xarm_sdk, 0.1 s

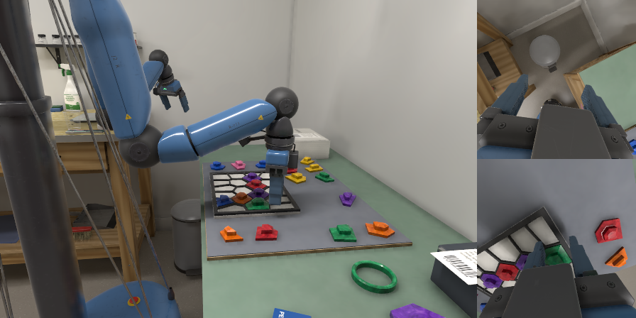R 434 -306 62, 0 1 -100, -58 -81 -1, 44. L 357 448 177, 33 28 -90, 61 -79 -2, 94. Base. Camera 75 -895 377, 38 87 -31, 92 -40 1
right.set_servo_cartesian([433.6, -305.9, 61.6, -179.6, 0.3, -35.8])
right.set_gripper_position(397)
left.set_servo_cartesian([357.3, 448.5, 176.8, -178.6, -25.8, 36.8])
left.set_gripper_position(850)
base.move(0.0, 0.0, 0.0)

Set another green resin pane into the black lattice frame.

right.set_servo_cartesian([466.8, -357.8, 62.3, -180.1, -0.2, -27.8])
left.set_servo_cartesian([357.4, 448.3, 176.8, -178.5, -25.8, 36.8])
base.move(0.1, 0.0, 0.0)
